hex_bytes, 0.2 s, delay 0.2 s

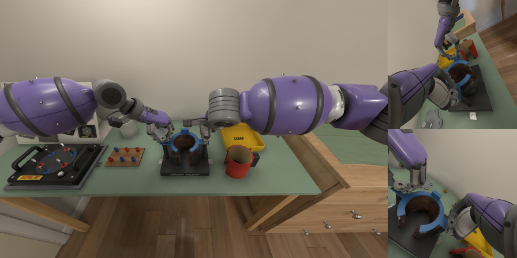R 43 350 340, 1 100 -1, -8 1 100, 16, tips 17 30 124, 24 61 124, 8 62 124, -10 40 60. L -118 351 337, -1 100 0, -92 -1 -40, 15, tips 15 -32 123, 24 -63 124, 5 -62 125, -10 -40 61. Base. Head 0 42. Camera 1303, 0 67 74, 100 0 0

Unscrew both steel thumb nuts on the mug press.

8008008008107E53E7F9E7E678A83480C84381A8008348188008008008007FB7FF7F68043DBFB07F68508278067C98128067D28128007FD7EA800800800800800
